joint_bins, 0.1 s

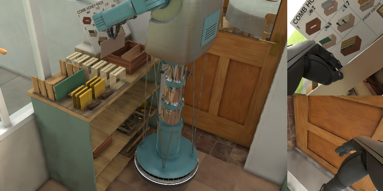R joints 27 12 -117 40 -112 77 -73, 61 -292 746, -85 -6 -52, 23 -93 -27, 96, tips 15 -12 123, 21 106 124, 4 106 125. L joints 60 16 -91 97 18 -87 91, 457 31 1044, 6 6 -100, -99 -10 -7, 0, tips 15 -40 124, 24 -53 126, 6 -54 125. Torso joints 525. Base. Camera -703 1311 1822, 47 -66 -58, -80 -59 3

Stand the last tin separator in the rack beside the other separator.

128 128 128 127 128 128 128 255 128 128 128 128 128 128 128 128 128 129 112 128 111 129 129 128 0 128 128 128 128 128 128 128 128 128 128 128 128 128
